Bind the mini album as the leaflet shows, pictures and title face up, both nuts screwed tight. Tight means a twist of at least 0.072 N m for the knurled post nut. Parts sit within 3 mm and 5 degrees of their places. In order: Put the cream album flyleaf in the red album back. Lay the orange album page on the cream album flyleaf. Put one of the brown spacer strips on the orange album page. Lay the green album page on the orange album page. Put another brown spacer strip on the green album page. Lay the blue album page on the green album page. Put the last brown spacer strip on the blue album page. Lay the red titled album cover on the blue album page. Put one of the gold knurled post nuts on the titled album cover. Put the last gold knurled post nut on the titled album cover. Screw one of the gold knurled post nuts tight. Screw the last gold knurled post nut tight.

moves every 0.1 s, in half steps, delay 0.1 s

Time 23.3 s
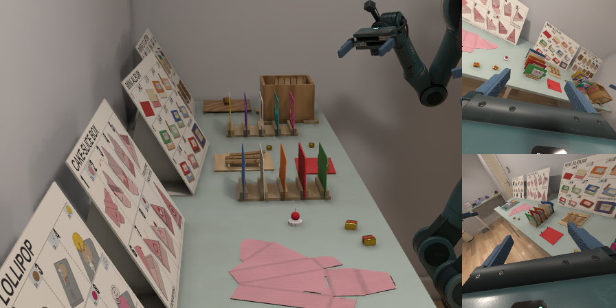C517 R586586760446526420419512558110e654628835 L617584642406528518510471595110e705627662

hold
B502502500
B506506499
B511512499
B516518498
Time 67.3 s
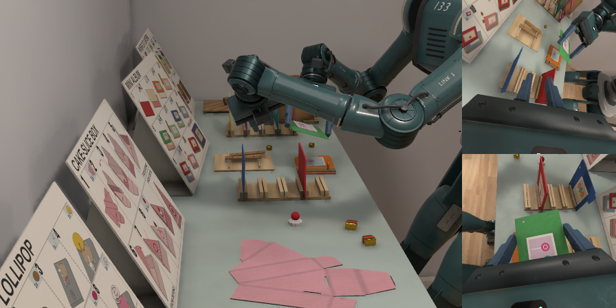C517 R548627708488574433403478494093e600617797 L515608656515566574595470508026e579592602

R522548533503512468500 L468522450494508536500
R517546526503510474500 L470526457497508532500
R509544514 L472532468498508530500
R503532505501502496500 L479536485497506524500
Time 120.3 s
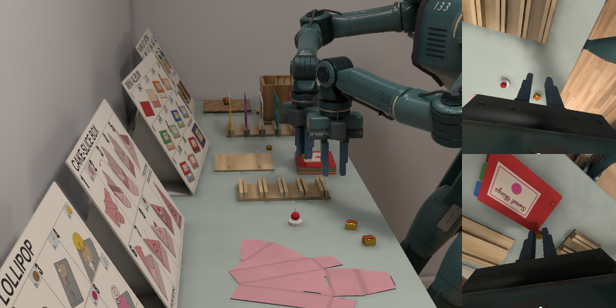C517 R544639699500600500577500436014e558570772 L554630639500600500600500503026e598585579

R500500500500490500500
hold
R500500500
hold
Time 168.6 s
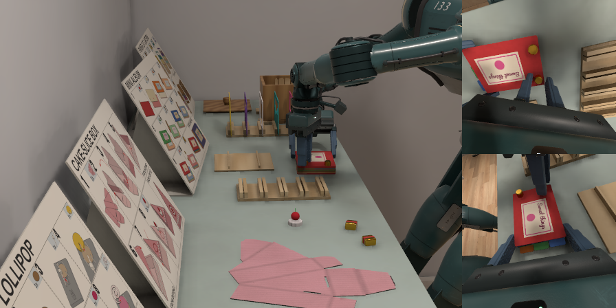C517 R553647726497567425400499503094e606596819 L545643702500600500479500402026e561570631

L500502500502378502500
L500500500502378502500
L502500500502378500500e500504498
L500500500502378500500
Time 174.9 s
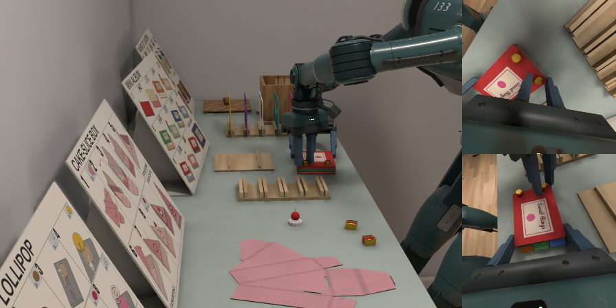C517 R553647726497567425400499503094e606596819 L545644702500600500430500428026e561569631

L500500500502378502500e500502498
L500500500500378502500
L500500500500378500500
L500500500502378500500
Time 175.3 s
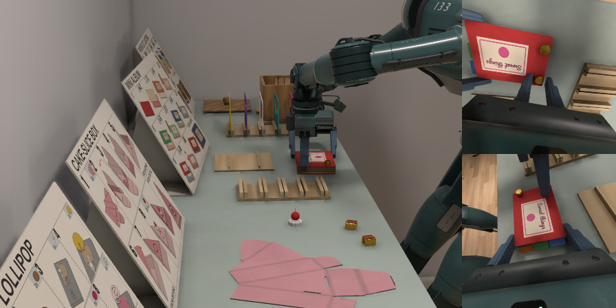C517 R553647726497567425400499503094e606596819 L545644702500600500513500401026e561570631

L500500498502378502500
L500500500502378502500
L500500500502378500500
L500500500502378500500
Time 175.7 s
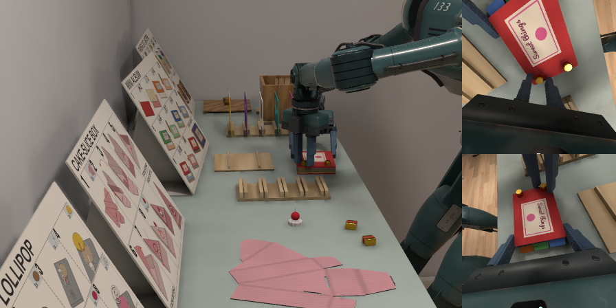C517 R553647726497567425400499503094e606596819 L545643702500600500585500448026e561573630

L500500500500378500500
L502500500500378502500
L502502500500378502500
L500500500502378502500
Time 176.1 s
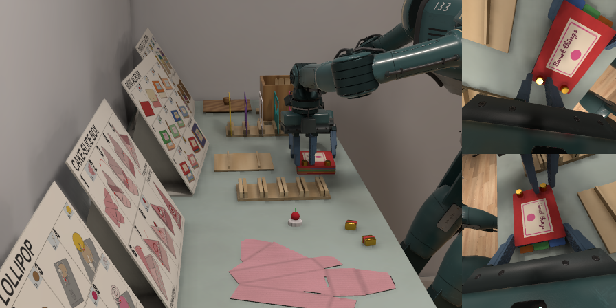C517 R553647726497567425400499503094e606596819 L545644702500600500594500535026e562576630

L500500500502378500500
L502500500502378500500
L500500500500378502500e502508500
L500500500500378502500
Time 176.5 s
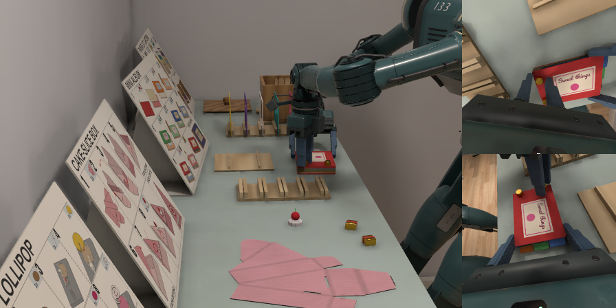C517 R553647726497567425400499503094e606596819 L545643702500600500532500595026e563578629

L500500502500378500500
L500500500502378500500
L500500500500378502500
L502502500500378502500
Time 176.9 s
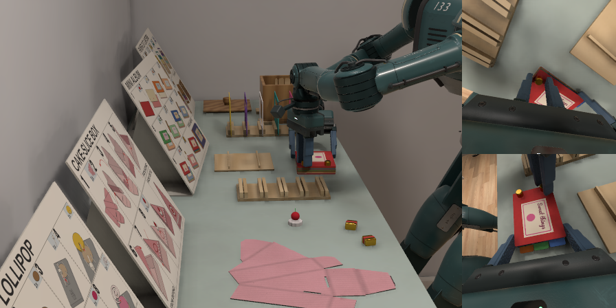C517 R553647726497567425400499503094e606596819 L545643702500600500445500584026e564582629

L500502500500384502500
L500500500502416500500
L500498500500452500474
L502500500500478500500
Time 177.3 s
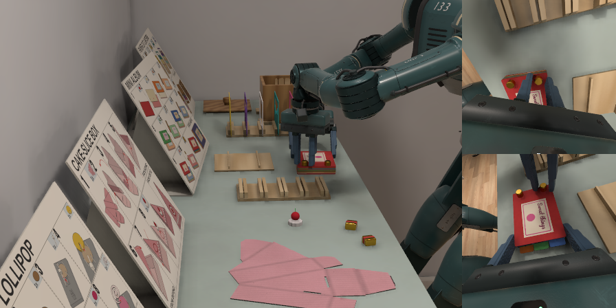C517 R553647726497567425400499503094e606596819 L545643702500600500406500535025e565585629

hold
hold
hold
hold
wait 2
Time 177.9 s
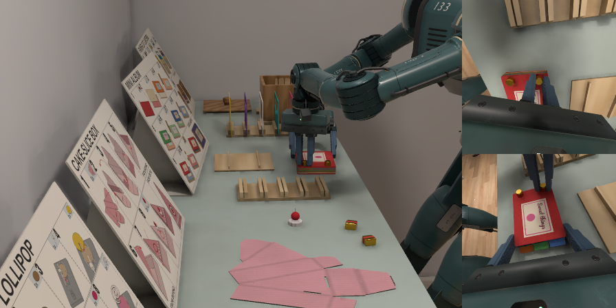C517 R553647726497567425400499503094e606596819 L545643702500600500405500533014e565586629

L500500500500546500500
L500500500500592500500
L498500500498610498500
L498500500498610498500
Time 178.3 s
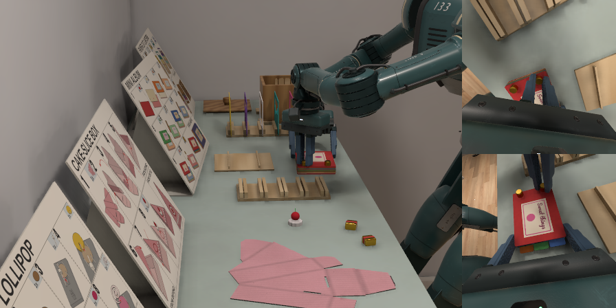C517 R553647726497567425400500504094e606596819 L545643702500600500435500576014e564583629

L500500500498610500500
L500500498500610500500
L500500498498610500500
L500500498498610500500
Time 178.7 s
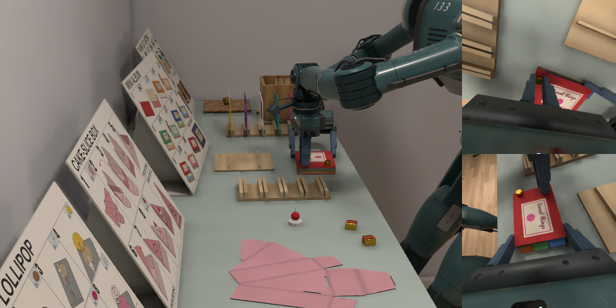C517 R553647726497567425400499503094e606596819 L545644702500600500510500599014e563579629

L498500500498612500500
L498500500498610498500
L498500500498612498500
L500500500498612500500
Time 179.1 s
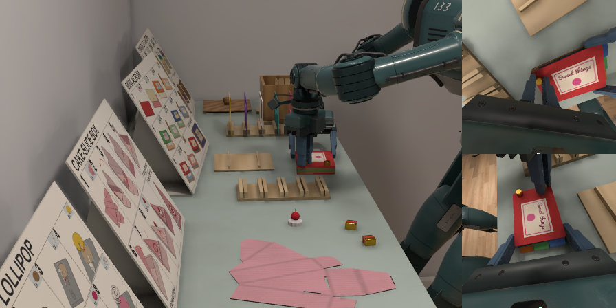C517 R552647726497567425400500504094e606596819 L545644702500600500580500561014e562576630

L500500498498612500500
L500500498498610500500
L498500498498610500500
L498500500498612500500
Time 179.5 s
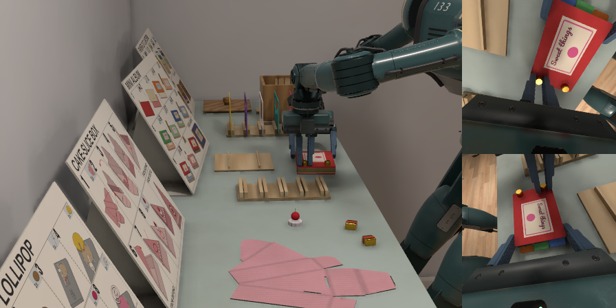C517 R553647726497567425400499504094e606596819 L545644702500600500600500494014e562574630

L498500500498612500500
L498500500498612500500
L498500498498610500500
L500500498498612500500
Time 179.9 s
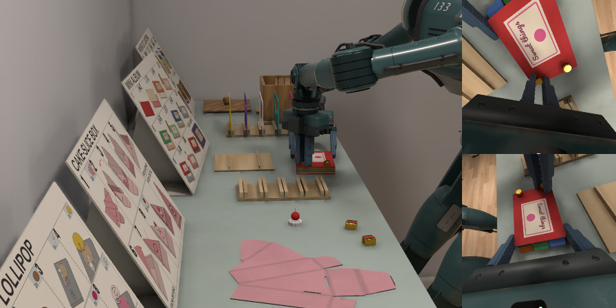C517 R552647726497567425400500504094e606596819 L545644702500600501564501423014e561572630

L500500498498612500500
L498500498496606499500
L498500498496580499500
L498500500498550500500
